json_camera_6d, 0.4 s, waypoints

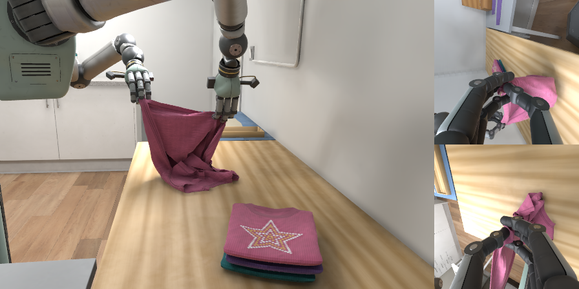R 14 -92 1043, -13 75 65, 25 66 -71, 0, tips 0 -3 142, 23 -1 143, 0 14 148, -23 0 143. L -234 -142 1033, 27 71 -65, -17 70 69, 0, tips 0 4 142, 23 4 143, 0 -14 149, -23 4 143. Base. Camera 398, 3 -96 -27
{"right": {"position": [0.014, -0.092, 1.043], "rotation": [0.961, -0.069, 0.267, 0.245, 0.656, -0.714], "gripper": 0.000, "thumb": [0.000, -0.003, 0.142], "index": [0.023, -0.001, 0.143], "middle": [0.000, 0.014, 0.148], "ring": [-0.023, 0.000, 0.143]}, "left": {"position": [-0.234, -0.142, 1.033], "rotation": [-0.948, 0.070, -0.312, -0.175, 0.703, 0.690], "gripper": 0.000, "thumb": [0.000, 0.004, 0.142], "index": [0.023, 0.004, 0.143], "middle": [0.000, -0.014, 0.149], "ring": [-0.023, 0.004, 0.143]}, "base": [0.000, 0.000, 0.000]}

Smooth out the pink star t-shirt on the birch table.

{"right": {"position": [0.051, -0.129, 0.994], "rotation": [0.982, -0.040, 0.187, 0.152, 0.756, -0.637], "gripper": 0.000, "thumb": [0.000, 0.008, 0.136], "index": [0.023, 0.000, 0.143], "middle": [0.000, -0.002, 0.142], "ring": [-0.023, 0.000, 0.143]}, "left": {"position": [-0.216, -0.164, 0.997], "rotation": [-0.938, 0.078, -0.338, -0.174, 0.737, 0.654], "gripper": 0.000, "thumb": [0.000, -0.009, 0.136], "index": [0.023, 0.003, 0.143], "middle": [0.000, 0.004, 0.142], "ring": [-0.023, 0.003, 0.143]}, "base": [0.000, 0.000, -0.001]}
